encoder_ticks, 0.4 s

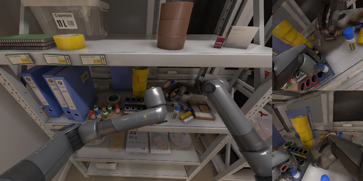R joints 28 43 -7 107 72 -70 41, 625 -173 1161, -8 70 -71, 100 10 -1, 35, tips 17 21 124, 26 73 125, 6 73 124, -13 40 67. L joints 55 21 -57 105 21 -98 74, 561 -64 1095, 4 0 -100, -100 0 -4, 7, tips 17 -33 123, 24 -56 125, 6 -57 124, -14 -43 56. Torso joints 764. Base. Camera 138 5 1535, 81 4 -58, 5 -100 0
2363,2536,1973,3264,2862,1250,2513,35,17,21,124,26,73,125,6,73,124,-13,40,67,2671,2285,1397,3247,2286,934,2889,7,17,-33,123,24,-56,125,6,-57,124,-14,-43,56,764,0,0,2048

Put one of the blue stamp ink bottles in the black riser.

2363,2536,1973,3265,2862,1250,2513,35,17,21,124,26,73,125,6,72,125,-13,40,67,2665,2294,1379,3244,2282,952,2901,0,19,-48,118,23,-48,122,6,-50,121,-13,-42,57,763,0,0,2048
